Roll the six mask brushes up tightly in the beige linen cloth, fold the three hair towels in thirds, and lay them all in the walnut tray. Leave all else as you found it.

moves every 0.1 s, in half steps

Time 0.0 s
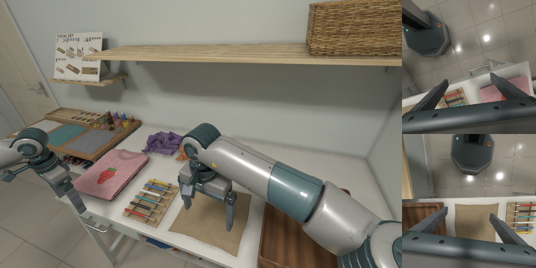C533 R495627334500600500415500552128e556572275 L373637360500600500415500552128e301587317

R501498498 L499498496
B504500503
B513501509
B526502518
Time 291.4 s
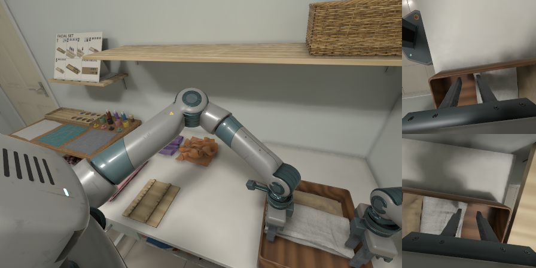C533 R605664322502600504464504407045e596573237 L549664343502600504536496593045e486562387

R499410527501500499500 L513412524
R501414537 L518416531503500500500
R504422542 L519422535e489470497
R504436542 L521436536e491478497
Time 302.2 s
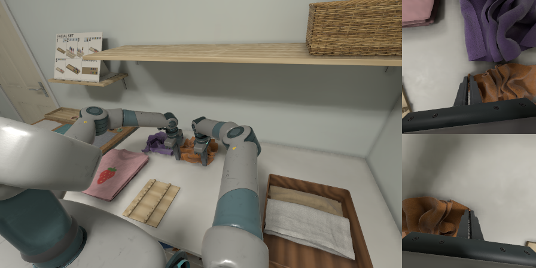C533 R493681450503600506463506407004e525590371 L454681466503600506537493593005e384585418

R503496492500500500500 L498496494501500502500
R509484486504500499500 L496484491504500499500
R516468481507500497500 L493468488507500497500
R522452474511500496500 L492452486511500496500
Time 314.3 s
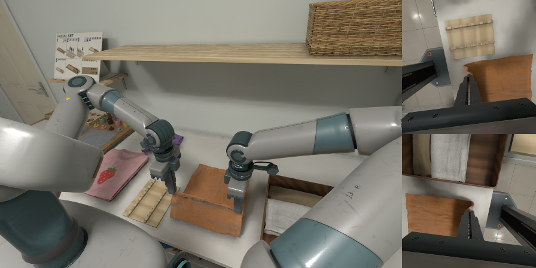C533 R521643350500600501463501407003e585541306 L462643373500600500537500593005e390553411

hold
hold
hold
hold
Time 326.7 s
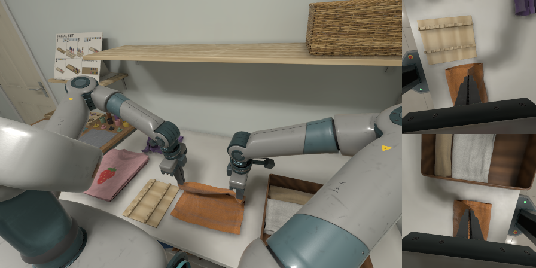C533 R526651368505599513464514408004e585549314 L468651389505599513537486592003e391554411

R475548437498500501500 L474548435498500501500
R477550442496500501500e510542515 L477552442496500501500e524524508
R480554450494500502500e517562517 L480554450494500502500
R482556455493500503500e518566519 L482556454493500503500
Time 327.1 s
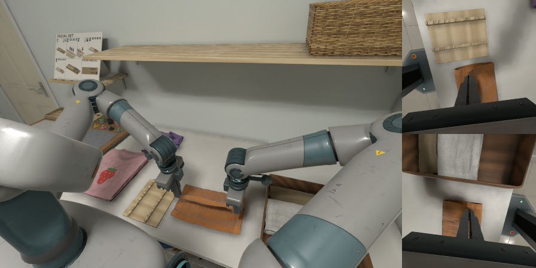C533 R522660359504599511463512408004e587554316 L464660380504599511537488592003e395557412

R485558461493500503500 L484558459493500503500
R487558467493500503500 L486558465493500503500
R489554472493500503500 L486554471493500503500
R491548478493500503500 L489548477493500503500
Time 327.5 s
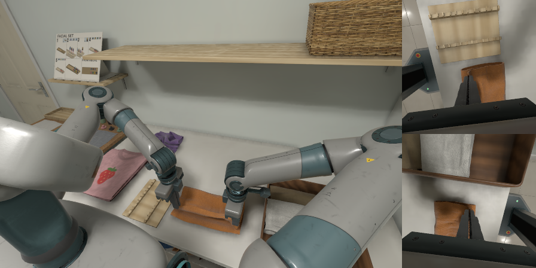C533 R520670354502600507463507407004e588563320 L462669374502600506537493593003e398564414

R493532483 L492532484
hold
hold
hold
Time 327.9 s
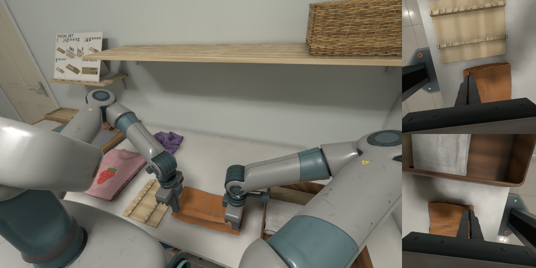C533 R520673352502600505463505407004e589566321 L462673373502600505537495593003e399568415

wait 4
R498500501 L498500501
hold
hold
hold
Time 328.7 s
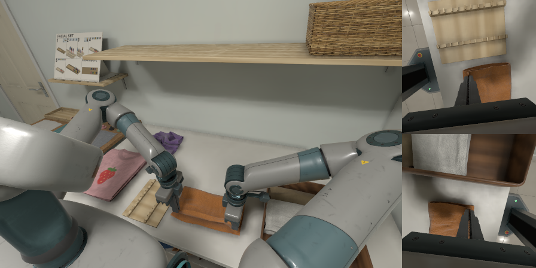C533 R520673352502600505463505407004e589567321 L462673373502600505537495593003e399568415

R499498498
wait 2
R499504496 L496504495
R496510495500500500510 L494510490500500500510
R494512491500500500505 L492512486500500500506
R494506490500500500507 L494508485500500500508
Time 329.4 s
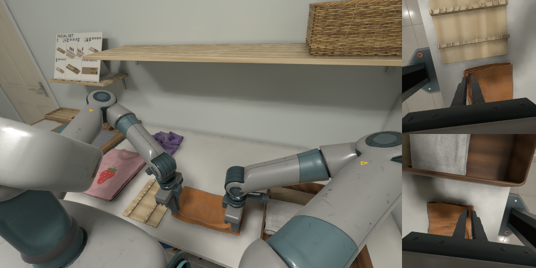C533 R520674352502600505463505407010e589568321 L461674372502600505537495593011e400569415

R496502489 L495502487
R496498489500500500513 L496498489500500500518
R499496496 L497496497
R500494504502500499513 L500494504502500499513
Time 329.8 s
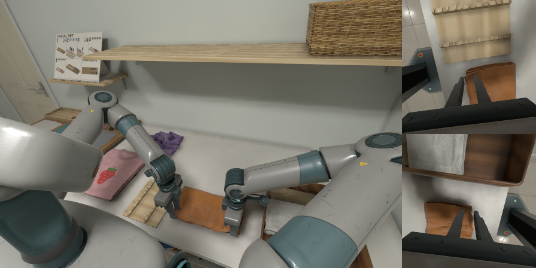C533 R519675350501600505463505407029e589568321 L461674371502600505537495593029e400570415

R503492512 L503492512
R504492516502500499514 L506492515502500499514
R506490515502500499500 L507492517502500499500
R506492515 L506492515
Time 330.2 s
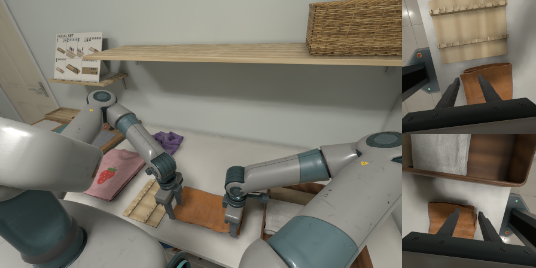C533 R520674353502600506463506407056e589567321 L461673373502600506537494593056e400569415

R504494511 L502494510502500499500
R500496506
hold
hold
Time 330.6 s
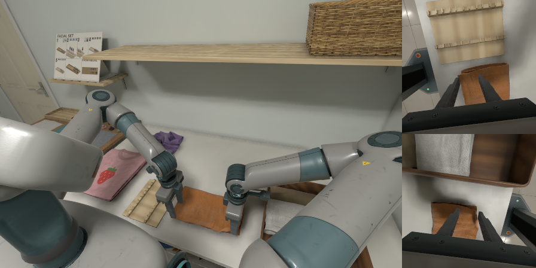C533 R521673354502600506463507407056e589567321 L462673374502600506537493593056e399568415

L499498498
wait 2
R490502497 L501502491
R484506498e487500520 L500506485
R484514498 L500514485
R491520499 L498520490
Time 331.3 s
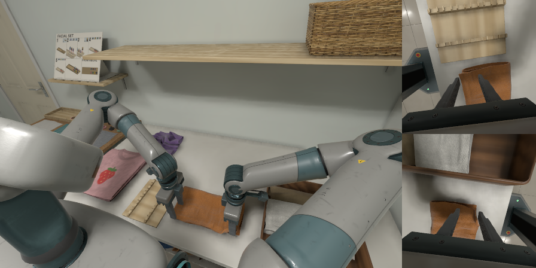C533 R519674354502600506463507407056e588567323 L462674373502600506537493593056e401569415

R495526498 L498526494
R497528499 L499528496
R497528499 L499528498
R499524498e502534506 L497524499
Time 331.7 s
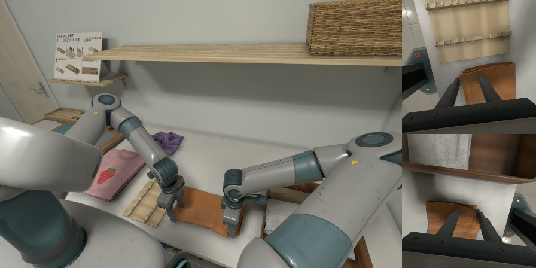C533 R519679354502600506463506407056e587571325 L462678372502600506537493593056e402573416

R499516498e506530500 L497516499
hold
hold
R499502498500500500492 L498502501500500500494
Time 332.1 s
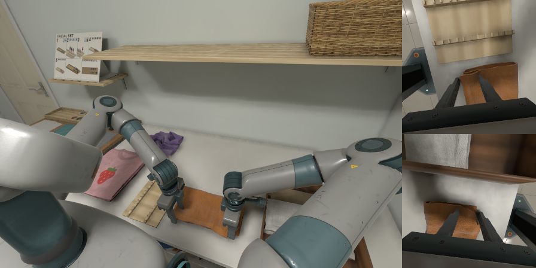C533 R519680354502600507463507407056e588574325 L462680372502600507537493593057e402575416

hold
hold
L499502498498500501497
hold
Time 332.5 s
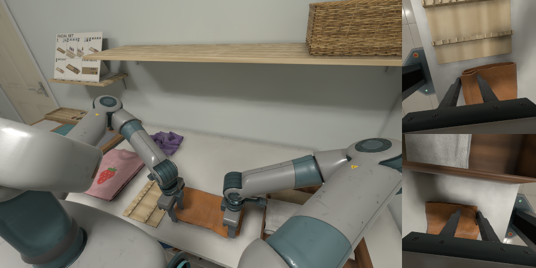C533 R519680354502600507463508407049e588574325 L462680373503600507537493593048e402575416

hold
hold
R499502498497500499494 L497502497500500500495
Le502496499
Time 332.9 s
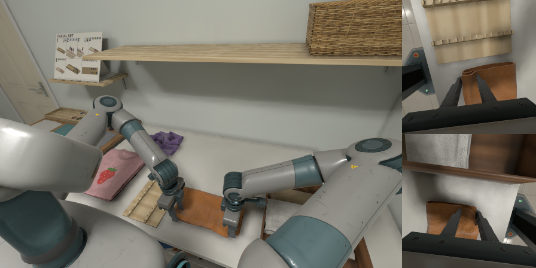C533 R519680355502600507463508407044e588574325 L463680373502600507537493593044e403575416

L497502497
L497502497498500501500
hold
hold
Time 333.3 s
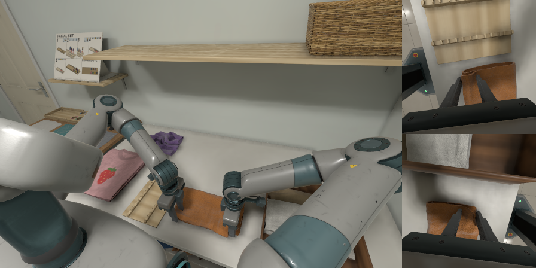C533 R519680355503600507463508407043e588574325 L463680373503600507537492592044e403574416

hold
R499504496498500501494 L497502497498500501494
hold
hold
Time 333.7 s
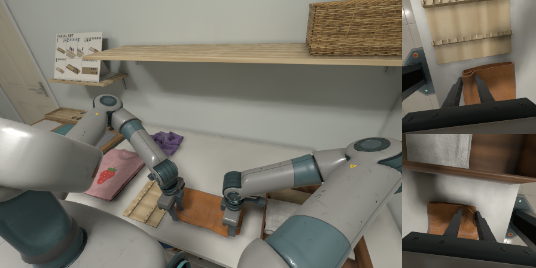C533 R519680355503600507463508407038e588574325 L463680373503600507537492592038e403574416

hold
R499502496498500501493 L499502496498500501493
hold
R499504496
hold
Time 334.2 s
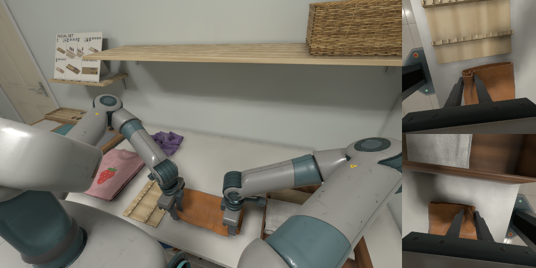C533 R519680355503600507463508407032e588574325 L463680373502600507537493592032e403573416

R499504496498500501493 L497502499498500501494
hold
hold
hold
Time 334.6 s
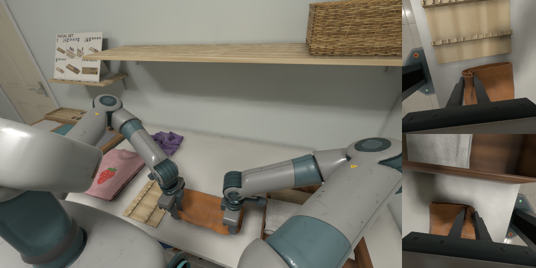C533 R519680355502600507463508407026e588574325 L463680373502600507537493592027e403573416

R499504496498500501494 L497504497500500500493
hold
L497504497
hold
hold
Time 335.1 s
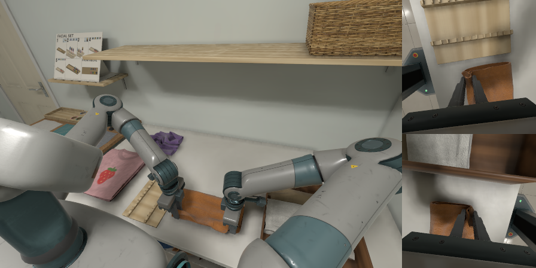C533 R519680355502600507463508407022e588574325 L463680373503600507537492592021e403573416

R500504496497500499492 L497502497498500501493
hold
hold
L497504499
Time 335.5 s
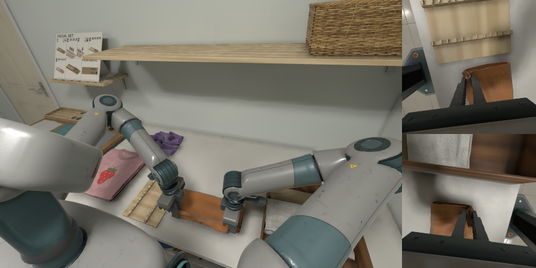C533 R519680355503600507463508407017e588574325 L463680373503600507537492592016e403573416

R499504496498500501493 L497504499498498501493
hold
L497504497498500501496
hold
